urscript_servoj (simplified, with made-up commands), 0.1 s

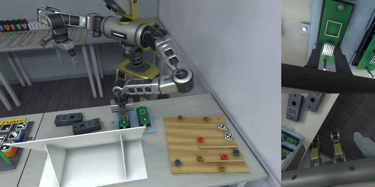R joints 109 33 -88 106 -71 97 -106, 391 -99 310, 0 0 -100, 0 -100 0, 110. L joints 73 56 -98 121 70 -76 -67, 346 205 49, 0 0 -100, -71 71 0, 29. Torso joints 435. Base. Camera 819 700 772, -61 -48 -63, -60 80 -2
right: servoj([1.9081, 0.5756, -1.5391, 1.8445, -1.2375, 1.6984, -1.8459])
right: rq_move(0)
left: servoj([1.2716, 0.9739, -1.7092, 2.1106, 1.2205, -1.3290, -1.1665])
left: rq_move(188)
set_torso([0.435])
set_base([0.000, 0.000, 0.0000])

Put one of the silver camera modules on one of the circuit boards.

left: servoj([1.2838, 0.9794, -1.6998, 2.1223, 1.2354, -1.3435, -1.1657])
set_base([0.000, 0.000, 0.0002])
